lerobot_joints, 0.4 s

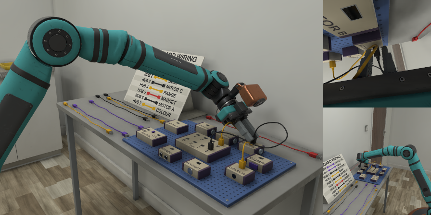R joints 41 30 83 -56 67 102, 625 -714 816, -39 -68 -62, 87 -49 0, 20. Camera -285 -760 1199, 88 35 -31, 37 -93 0
{"j1.pos": 40.8, "j2.pos": 29.7, "j3.pos": 83.3, "j4.pos": -56.2, "j5.pos": 67.2, "j6.pos": 102.4, "grip.pos": 19}

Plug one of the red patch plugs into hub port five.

{"j1.pos": 40.1, "j2.pos": 28.9, "j3.pos": 82.9, "j4.pos": -55.2, "j5.pos": 68.1, "j6.pos": 101.6, "grip.pos": 20}
